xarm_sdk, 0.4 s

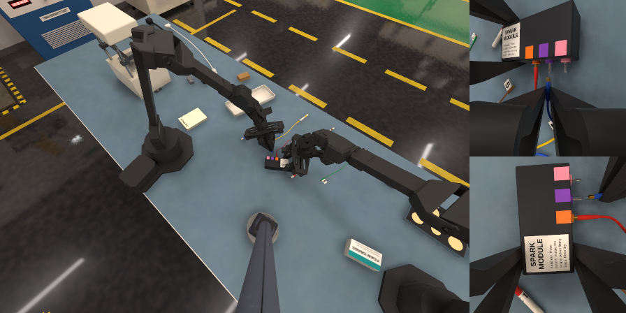R 255 38 16, -11 23 -97, 91 43 0, 43. L 286 113 22, -4 -58 -81, -33 78 -53, 4. Camera -106 35 649, 40 26 -88, 54 -84 0
right.set_servo_cartesian([255.1, 37.7, 16.2, -179.9, -15.0, 115.1])
right.set_gripper_position(556)
left.set_servo_cartesian([286.2, 112.8, 22.4, -146.7, -13.1, -165.2])
left.set_gripper_position(47)

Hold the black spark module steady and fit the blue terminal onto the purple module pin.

right.set_servo_cartesian([255.2, 37.7, 16.4, -179.9, -15.0, 115.1])
right.set_gripper_position(504)
left.set_servo_cartesian([286.2, 112.6, 19.4, -146.7, -13.3, -164.9])
left.set_gripper_position(0)
